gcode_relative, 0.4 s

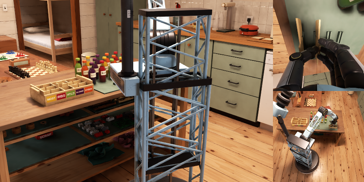R 794 -250 893, 19 7 -98, 90 40 20, 1, tips 0 -10 175, 30 8 177, 0 14 179, -30 6 177. Base. Camera -1354 562 1464, 90 -28 -33, -30 -96 0

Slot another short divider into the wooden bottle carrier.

G91 G1 X-7.8 Y19.0 Z40.3 A0.2 B0.1 C2.3 S0.2
M100 (index) 0.0 -1.1 0.1
M100 (middle) 0.0 -1.0 -0.3
